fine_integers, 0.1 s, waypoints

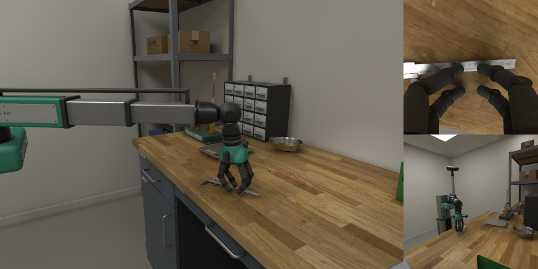R 756 -512 920, 9 -6 -99, 41 -91 9, 17, tips 18 -17 146, 18 17 146, -18 17 147, -18 -17 146. Camera 261 -1155 1317, 48 84 -26, 87 -50 -1
75633,-51210,92021,29905,6445,1187,1746,1838,-1667,14637,1842,1679,14645,-1842,1659,14667,-1842,-1669,14631

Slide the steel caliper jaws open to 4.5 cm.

75655,-51232,91813,30536,6580,278,1754,1838,-1766,14659,1842,1608,14657,-1842,1712,14615,-1842,-1625,14642
